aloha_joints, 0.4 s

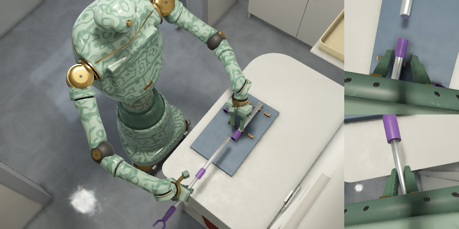R joints 63 33 -51 57 108 -89 121, 617 -246 923, 16 46 -87, 98 5 21, 15. L joints 51 24 -43 79 82 -89 149, 588 125 915, 28 -40 -87, -96 -5 -28, 42. Torso joints 369. Base. Camera 947 -493 2503, -35 26 -90, 74 67 -9
[0.890, 0.414, -0.750, 1.383, 1.433, -1.550, 2.595, 0.38, 1.107, 0.568, -0.893, 0.988, 1.882, -1.551, 2.119, 0.13, 0.369, 0.000, 0.000, 0.000]

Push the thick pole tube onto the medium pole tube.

[0.887, 0.394, -0.752, 1.347, 1.411, -1.524, 2.568, 0.38, 1.108, 0.566, -0.893, 0.985, 1.882, -1.551, 2.119, 0.00, 0.369, 0.000, 0.000, 0.000]
